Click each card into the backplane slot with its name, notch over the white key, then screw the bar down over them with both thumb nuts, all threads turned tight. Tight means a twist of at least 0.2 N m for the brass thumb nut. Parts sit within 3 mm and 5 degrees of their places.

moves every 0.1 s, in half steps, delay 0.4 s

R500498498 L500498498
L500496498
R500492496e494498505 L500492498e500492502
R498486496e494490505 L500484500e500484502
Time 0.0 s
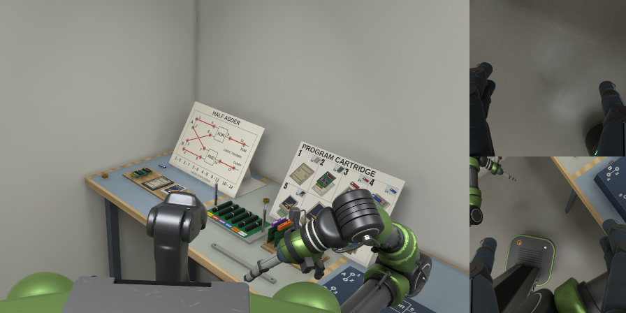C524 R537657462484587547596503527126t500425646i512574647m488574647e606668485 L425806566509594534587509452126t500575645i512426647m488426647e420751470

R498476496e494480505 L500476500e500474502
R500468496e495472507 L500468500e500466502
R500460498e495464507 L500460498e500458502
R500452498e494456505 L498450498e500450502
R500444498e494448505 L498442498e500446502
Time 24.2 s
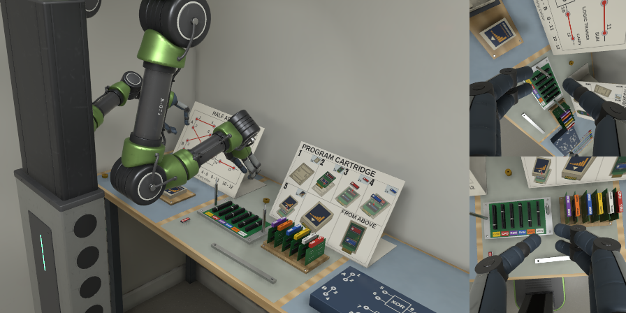C524 R521669604535587535571500430016t500483646i512516647m488516647e453633512 L459661678546586519584450522037t500528646i512474647m488474647e382634585

R577572490 L465516532564576550500
R591584488496500504500 L463516532564592558500
R601592485494502503500 L465514532559604560500
R603594487486502505500 L465514532554610559500
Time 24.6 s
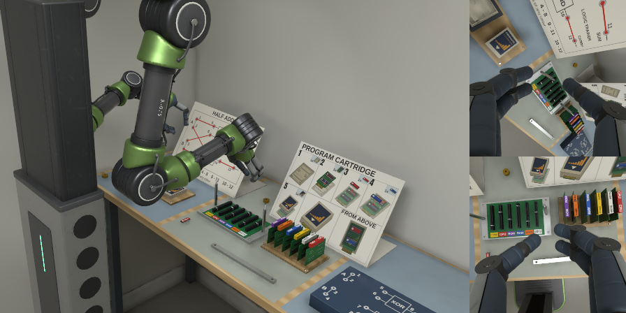C524 R523671604534587536572501430016t500483646i512516647m488516647e454634514 L457662679542587525588454511037t500528646i512474647m488474647e383634586

R603594487471504515500 L463514532552612557500
R602590491457504527500 L461516534554610555500
R592578492448504538500 L457518535556600550500
R580564494446504542500 L459518532557588542500
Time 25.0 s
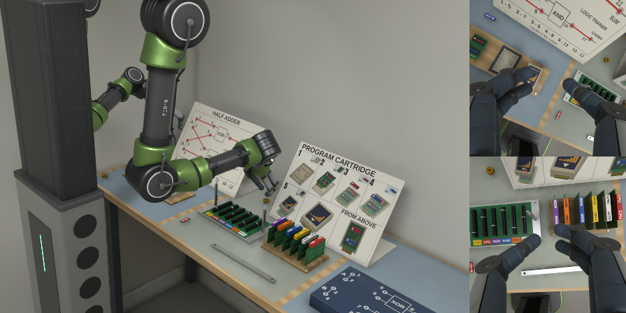C524 R537684602532588534571502430016t500483646i512516647m488516647e460636523 L451665685531587539590487458037t500528646i512474647m488474647e386636592

R556548494455502535500 L465516526550568531500
R532536495470502523500 L472512517538548520500
R514522497 L481506510525526511500
L488502503513512505500
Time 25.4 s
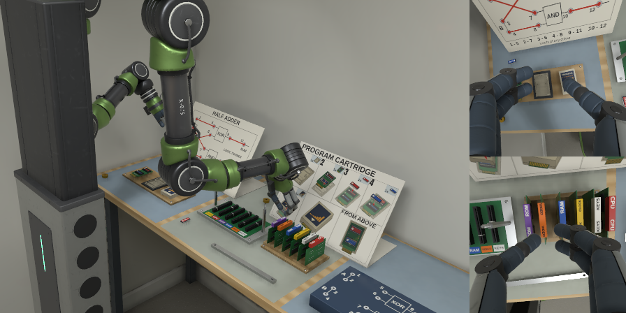C524 R553700601521596516570496429016t500483646i512516647m488516647e480637535 L445668691530583547548530417037t500528646i512474647m488474647e390637601

hold
hold
L498500500
hold
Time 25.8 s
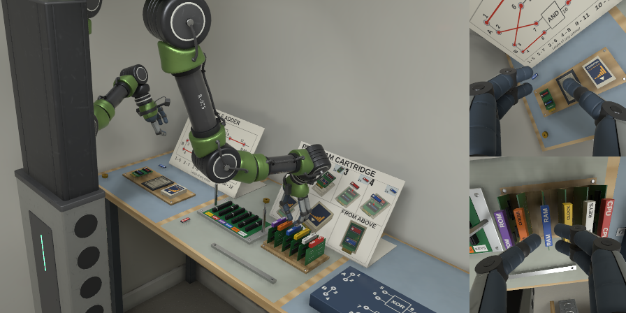C524 R560707600505600496570494429016t500483646i512516647m488516647e497633545 L441670695535575555515554417037t500528646i512474647m488474647e389637599

hold
hold
R498506500498500500500
R498514502
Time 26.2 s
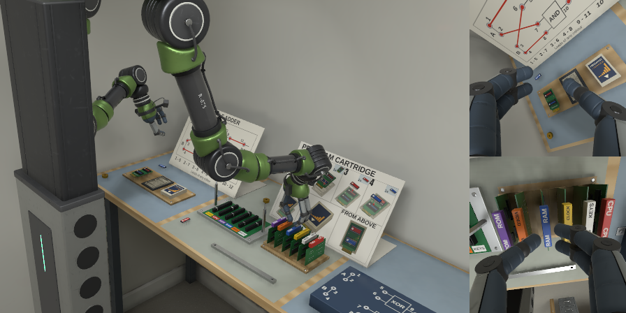C524 R560707600505600496570493429016t500483646i512516647m488516647e498632546 L440670695536574556513556418037t500528646i512474647m488474647e389637599

R498524502
R498530502500498500500
R498530500
R498526500
